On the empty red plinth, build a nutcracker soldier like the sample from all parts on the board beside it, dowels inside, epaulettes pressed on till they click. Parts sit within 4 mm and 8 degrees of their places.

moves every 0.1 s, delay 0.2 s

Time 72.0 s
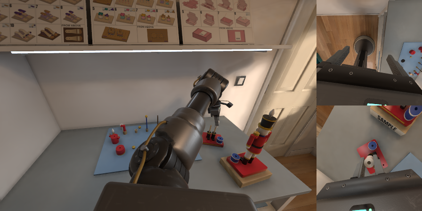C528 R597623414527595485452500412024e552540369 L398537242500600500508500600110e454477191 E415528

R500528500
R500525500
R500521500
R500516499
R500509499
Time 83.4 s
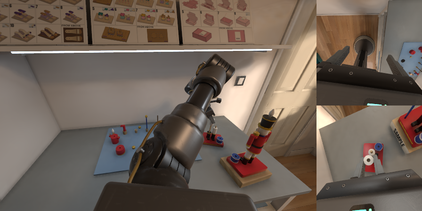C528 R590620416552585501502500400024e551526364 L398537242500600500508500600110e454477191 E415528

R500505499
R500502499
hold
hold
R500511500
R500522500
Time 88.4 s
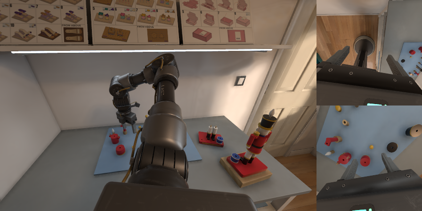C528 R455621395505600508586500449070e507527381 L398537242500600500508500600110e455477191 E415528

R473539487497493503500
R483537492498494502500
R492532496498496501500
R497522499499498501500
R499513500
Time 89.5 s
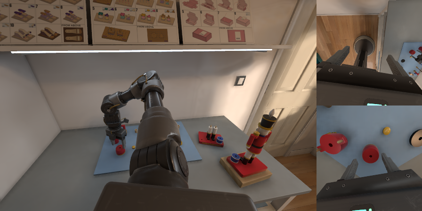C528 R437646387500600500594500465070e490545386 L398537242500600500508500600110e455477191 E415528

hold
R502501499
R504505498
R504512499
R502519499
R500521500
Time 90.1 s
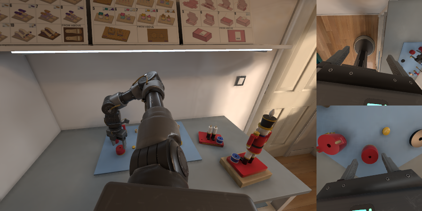C528 R438647387500600500594500465070e491546386 L398537242500600500508500600110e455477191 E415528

R499517500500500500460
R500510500500500500460
R500503499500500501460
R500500499500500501460
R500498500500500500490
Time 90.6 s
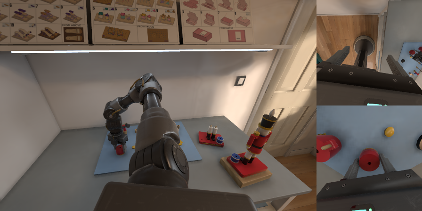C528 R439655387500600500594500465057e488548386 L398537242500600500508500600110e455477191 E415528

R501488500500500500490
R500476500500500500490
R500464499498500501500
R501458498494501502500e520491500
R501456497490502503500e522486499
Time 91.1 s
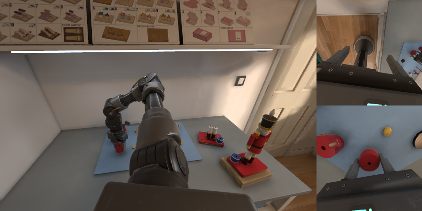C528 R439649387499600500594500465057e491548386 L398537242500600500508500600110e455477191 E415528

R503456497486502505500e521477496
R507453497482503507500e527472494
R513452496478504508500e530471492
R524454495475504510500e535468488
R534458495473504512500e543473486
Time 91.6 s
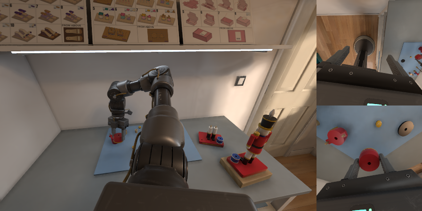C528 R440627385490597477592500461057e502540385 L398538242500600500508500600110e455477191 E415528

R542458492471505514500
R545458489470505515500
R547458486471505515500
R547460484475504514500
R541467485481503510500
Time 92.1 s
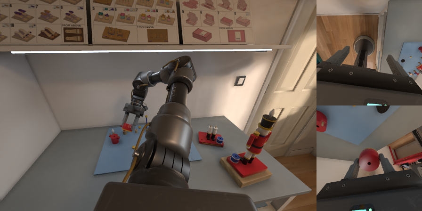C528 R456607382470575441589500454057e524529378 L398537242500600500508500600110e454477191 E415528

R532476489487501507500
R520485493493500504500
R510492497497500501500
hold
R501499499499500500500
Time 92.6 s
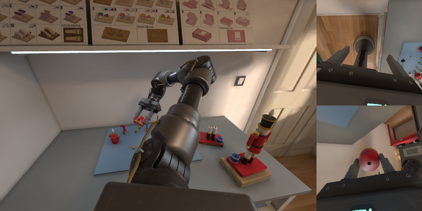C528 R475592377455548424586501450057e540528372 L398537242500600500508500600110e454477191 E415528

hold
hold
hold
R513503503502500499500
R527506507504501498500
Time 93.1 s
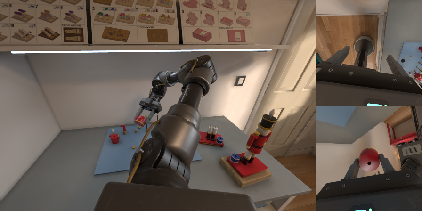C528 R476591376455547424586500450057e541528371 L398537242500600500508500600110e454477191 E415528

R542509511506501496500
R551511512507501495500
R561514515510501493500
R566515517513501492500
R569515518515501491500
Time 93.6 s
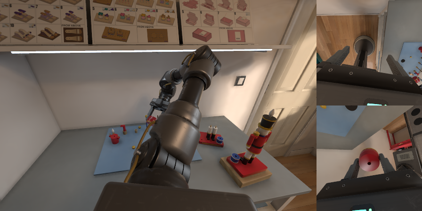C528 R493596381457556429585500448057e540520368 L398537242500600500508500600110e454477191 E415528

R571516519517501489500
R573517521519502488500
R572518522520502487500
R572518523521502486500
R571518524521502485500
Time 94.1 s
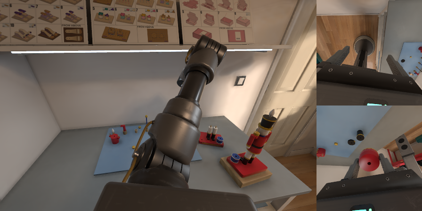C528 R529604391467580449584501446057e540512363 L398537242500600500508500600110e455477191 E415528

R572517523521503485500
R572515522521503485500
R572513519519502486500
R569510516517502488500
R561510512513501490500
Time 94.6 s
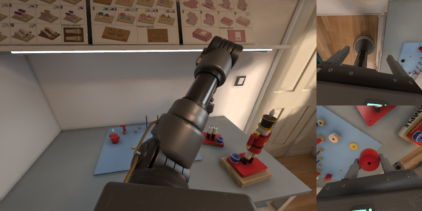C528 R561611401485596479582500443057e549512357 L398537242500600500508500600110e455477191 E415528

R551511509510501493500
R533515506506501495500
R517517504504501497500
R505514502
R501508500
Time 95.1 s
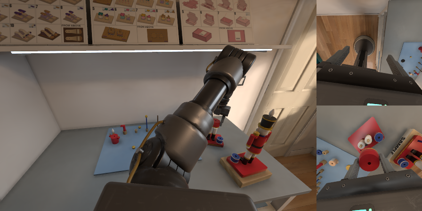C528 R589618407499600499581500441057e559518353 L398537242500600500508500600110e454477191 E415528

hold
hold
hold
hold
hold
hold
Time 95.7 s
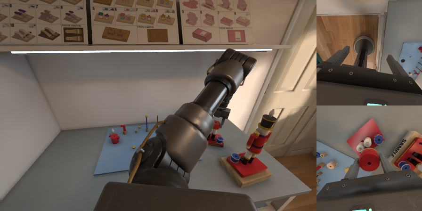C528 R590621407500600500581500441057e560521353 L398537242500600500508500600110e454477191 E415528

hold
R502500509
R504501518
R505502521
R504503517
R503505510
R501506503
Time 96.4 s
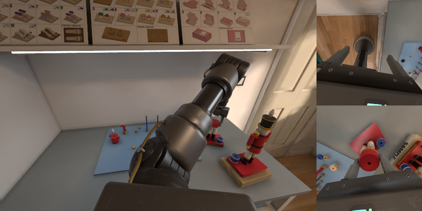C528 R591621413500600500581500441057e558525358 L398537242500600500508500600110e454477191 E415528

R500507499
R500507499
R500505500
hold
hold
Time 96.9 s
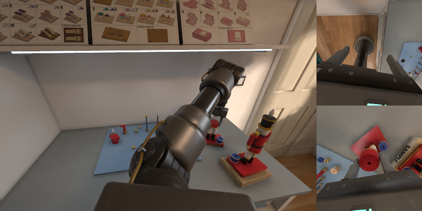C528 R592625415500600500581500441057e558529360 L398537242500600500508500600110e454477191 E415528

hold
hold
hold
R501506499
R502511499
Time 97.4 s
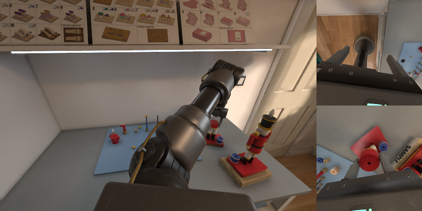C528 R592625415500600500581500441057e558530360 L398537242500600500508500600110e454477191 E415528

R501509500
hold
hold
R500502500500500501510
R500502500500500501509
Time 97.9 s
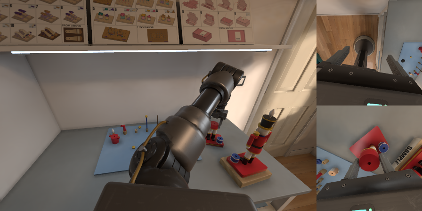C528 R593628415500600500581500441057e559532360 L398537242500600500508500600110e455477191 E415528

hold
hold
R500495500
R499486499
R499476499
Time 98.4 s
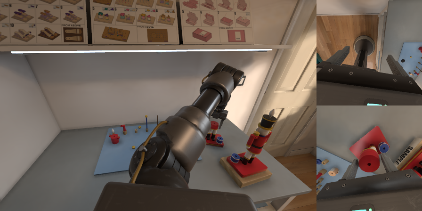C528 R593628415500600500581501441066e559532360 L398537242500600500508500600110e454477191 E415528

R497470499500501500500
R487471499500502499500
R470479498500503499500
R454490496501504499500
R444501494501506499500
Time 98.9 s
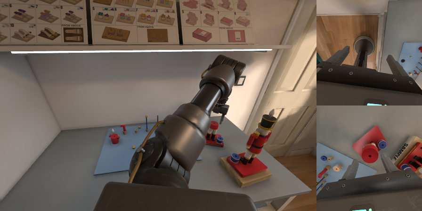C528 R590618415500600500580500440066e557524358 L398537242500600500508500600110e454477191 E415528

R439510492501507499500
R437516490501508499500
R436519487502509499500
R437520483502509499500
R438519480502509499500
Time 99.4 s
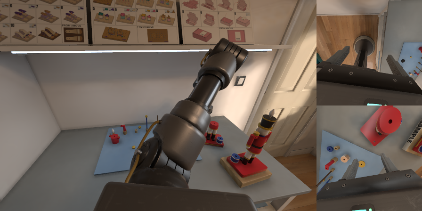C528 R563619412503600502573499432066e552514355 L398537242500600500508500600110e455477191 E415528

R438519478502509498500
R438518476502510498503
R438517473501510498500
R439514472501509498500
R440513471501508497500
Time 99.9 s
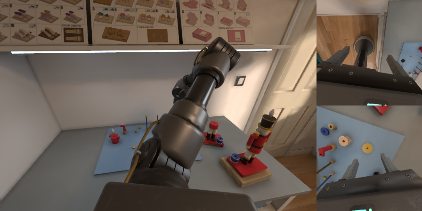C528 R532628402507600505561500421068e548514359 L398537242500600500508500600110e454477191 E415528

R439512471502508497500
R439513471502507498500
R440515472501506498500e461529530
R443517473501506499500
R450521477501505499500
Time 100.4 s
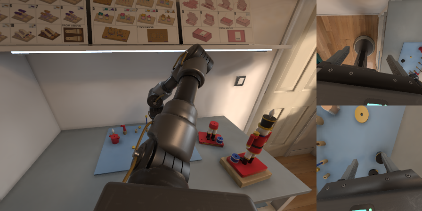C528 R504634389512599507550500413069e532520372 L398537242500600500508500600110e455477191 E415528

R461526482501504499500
R474528488
R486525494500501500500
R496518498
R500511499
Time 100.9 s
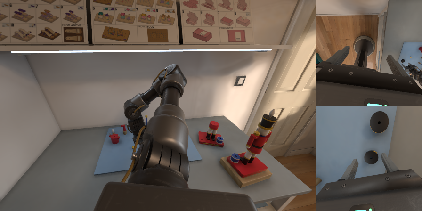C528 R479646377515599507543500409069e514540384 L398537242500600500508500600110e455477191 E415528

R501505500
hold
R500500500
hold
hold
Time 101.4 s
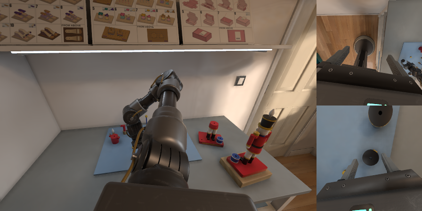C528 R478652377515599507542500409069e511544385 L398537242500600500508500600110e455477191 E415528

hold
R501506499
R501511498
R502513498500501499500
R501511499500501499460
R501506499500500500460
R500502499500500500460
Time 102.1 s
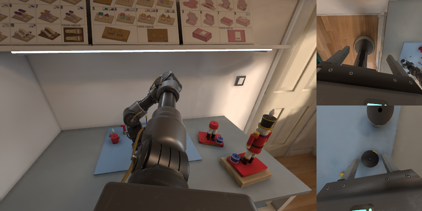C528 R478656376516598507542500409069e510547386 L398537242500600500508500600110e455477191 E415528

R500500500500500500460
R500500500500500500490
R500500500500500500490
R500498500500500500490
R500489500
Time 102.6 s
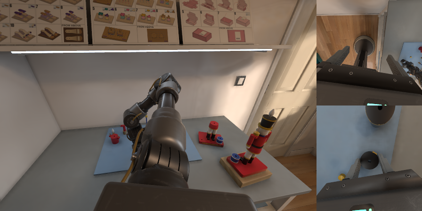C528 R478657376516598507542500409052e509548386 L398537242500600500508500600110e455477191 E415528

R502477501
R510467506500503500500
R519462513500507500500
R532462520500511500500
R543464526500513500500e536454476
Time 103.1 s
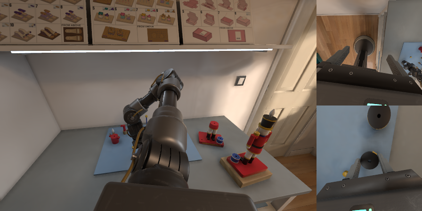C528 R479651376516598507541500409052e513541384 L398537242500600500508500600110e455477191 E415528

R551466528500516500500e540459472
R556469528500519500500
R559471526500521500500
R560473524500523500500
R563475522500525500500
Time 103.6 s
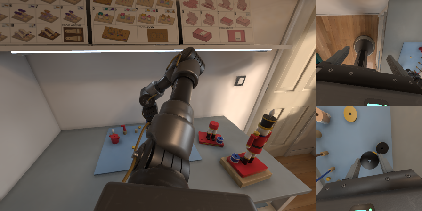C528 R501632390517598503516500401052e530520372 L398537242500600500508500600110e454477191 E415528

R564478521500526500500
R565481520500527500500
R566484518500528499500
R566486517500529499500
R567488517500529499500
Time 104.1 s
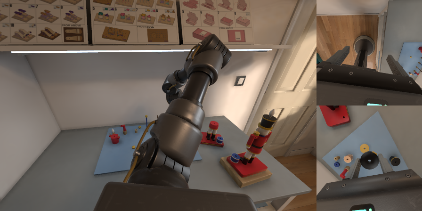C528 R533620401516599495473499404052e544512360 L398537242500600500508500600110e454477191 E415528

R567490516500528499500
R567492516500526499500
R565494517500523499500
R561496517500519499500
R553500515501515499500
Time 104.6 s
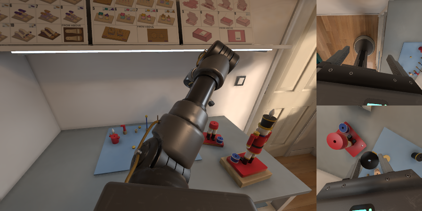C528 R567614409512598487430499428052e549517360 L398537242500600500508500600110e454477191 E415528

R543503513501511499500
R526509508500506499500
R512512505500502499500
R503511502
R501506500
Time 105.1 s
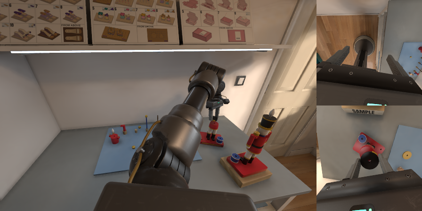C528 R591614416509598485415499448052e548534369 L398537242500600500508500600110e454477191 E415528

R500503499
hold
hold
hold
hold
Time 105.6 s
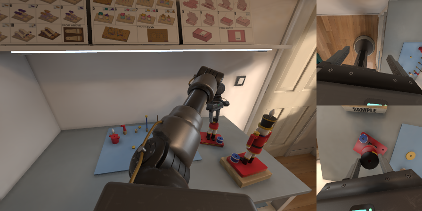C528 R592618417509598485415500448052e548537370 L398537242500600500508500600110e455477191 E415528

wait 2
R503503495500501500500
R505507491
R504508492
R502506496
hold
R499502500
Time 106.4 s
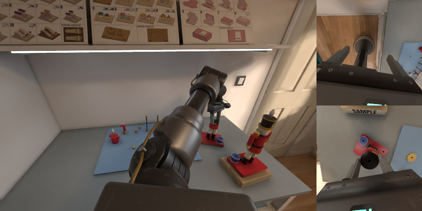C528 R593620414509598485414500448052e551537368 L398537242500600500508500600110e455477191 E415528

hold
R500501500
hold
hold
hold
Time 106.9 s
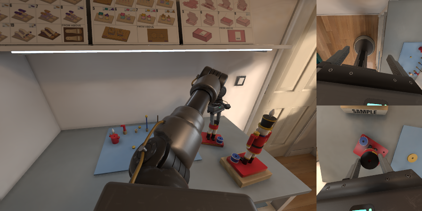C528 R593621414509598485414500448052e551537369 L398537242500600500508500600110e455477191 E415528

R500501500500500500511
hold
hold
R500500500
R500495500
R500487500
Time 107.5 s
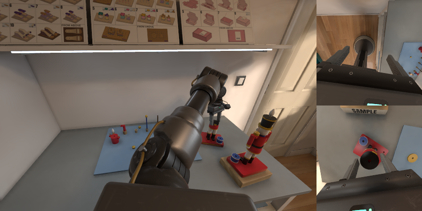C528 R593621414509598485414500448063e551537369 L398537242500600500508500600110e455477191 E415528

R496479501500499500497
R490476503500497500500
R477481508501495501495
R462494513502493501500
R450503517502490501495
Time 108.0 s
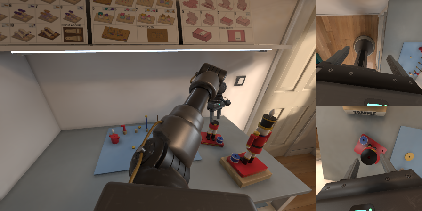C528 R591614415510598485415500447060e549533368 L398537242500600500508500600110e454477191 E415528

R441507519502487501500
R436506519502484502494
R432504517502483503500
R430503515503482503494
R430504513503481503500
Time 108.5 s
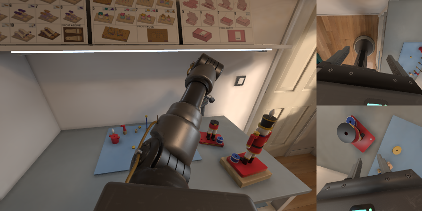C528 R566614423510599490427501432044e543526369 L398537242500600500508500600110e455477191 E415528

R430506511502480503495
R430507509501481504500
R428506509501481504500e474498510
R429502509502482504500
R429498509501484503500
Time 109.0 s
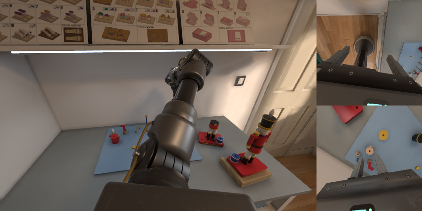C528 R531617430507600497453500412033e533523373 L398537242500600500508500600110e455477191 E415528

R430493509501485503500
R435490510500487503500
R439488511500489503500
R446491510500492503500
R454495509501494502500
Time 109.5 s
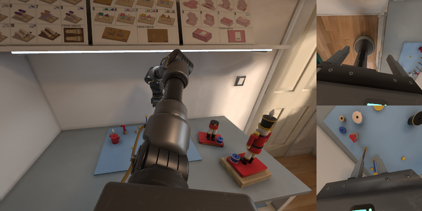C528 R496616434503600500480500402033e516523378 L398538242500600500508500600110e455477191 E415528

R468502506500496501500
R483509504500498501500
R494511501500499501500
R499508500
R500503500
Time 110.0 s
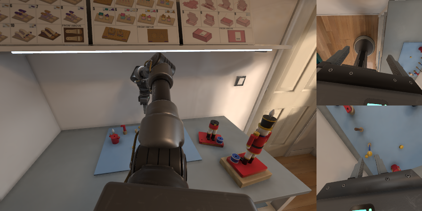C528 R476615438501600499489500401033e501527381 L398538242500600500508500600110e455477191 E415528

hold
hold
hold
hold
hold
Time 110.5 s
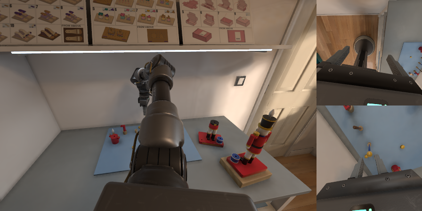C528 R475617438500600500490500401033e501528382 L398538242500600500508500600110e455477191 E415528

R502501499
R503505498
R503512498
R501519498
R501520499
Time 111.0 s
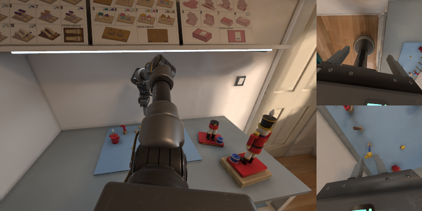C528 R476618438500600500490500401033e502529382 L398538242500600500508500600110e455477191 E415528

R500517500501500500467
R500509500
hold
hold
R500498500
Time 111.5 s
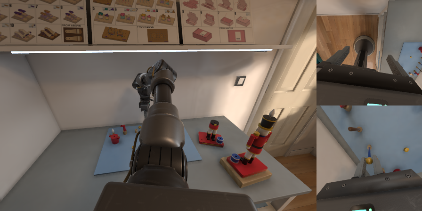C528 R477627437500600500490500401017e503534383 L398538242500600500508500600110e455477191 E415528

R500493500
R500485500
R500477499
R502473498
R508474492
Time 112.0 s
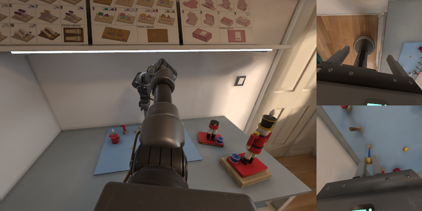C528 R477624438500600501490501401016e503532382 L398538242500600500508500600110e455477190 E415528

R517479484
R528490476499501500500e536480487
R537499472499502500500e543483485
R546505470e547486483
R551506472500502500500
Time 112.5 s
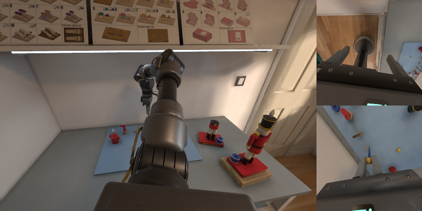C528 R481613434500600501490501401016e512522378 L398538242500600500508500600110e455477191 E415528

R558504478500502500500
R563501484500503499500
R566497490499503499500
R567494494499503500500
R567493495500503500500
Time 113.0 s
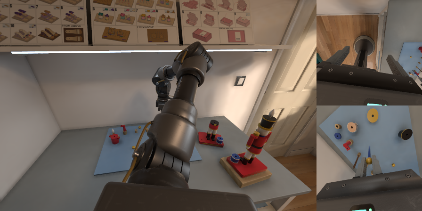C528 R506615421500600501486501401016e535517368 L398538242500600500508500600110e454477191 E415528

R567494494500503500500
R567496491500503499500
R567498489500503499500
R562501488500502500500
R558503489500502500500
